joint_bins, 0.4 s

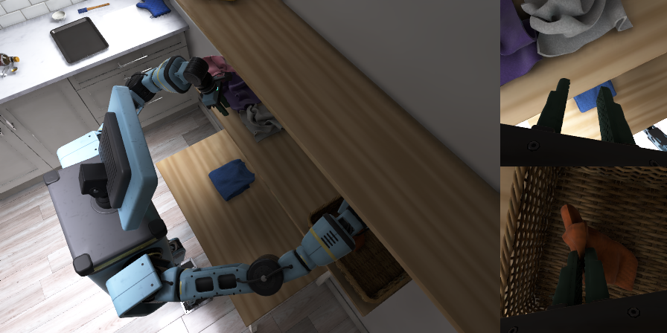R joints 111 34 -75 37 86 -95 -22, 635 -404 1247, 30 15 -94, 44 -90 0, 5. L joints 102 42 -61 96 89 -98 17, 506 198 1264, 34 -25 -91, -61 -79 -1, 31. Torso joints 517. Base. Camera 158 -553 2236, 26 43 -87, 85 -53 -1

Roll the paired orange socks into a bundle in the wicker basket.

128 137 129 147 127 132 145 8 128 128 128 129 128 128 128 72 128 128 128 128
